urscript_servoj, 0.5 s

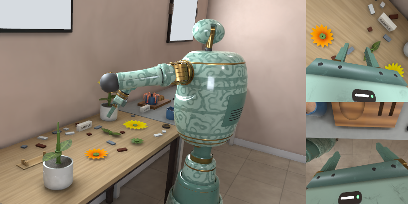R joints 66 -1 69 90 68 138 19, 405 -536 989, 0 0 -100, 49 -87 0, 110. L joints 76 64 -92 127 81 -109 -36, 421 330 971, 35 32 -88, 67 -74 -1, 50. Torso joints 385. Base. Camera -810 1314 1508, 65 -71 -28, -71 -70 9
servoj([1.1548, -0.0092, 1.2127, 1.5762, 1.1881, 2.4013, 0.3253]) # right
rq_move(0) # right
servoj([1.3283, 1.1156, -1.5976, 2.2241, 1.4068, -1.9044, -0.6211]) # left
rq_move(140) # left
set_torso([0.385])
set_base([0.000, 0.000, 0.0000])

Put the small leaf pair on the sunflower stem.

servoj([1.1558, -0.0094, 1.2136, 1.5768, 1.1872, 2.4018, 0.3240]) # right
servoj([1.1709, 0.8432, -1.6186, 1.9288, 1.1279, -1.5846, -0.9980]) # left
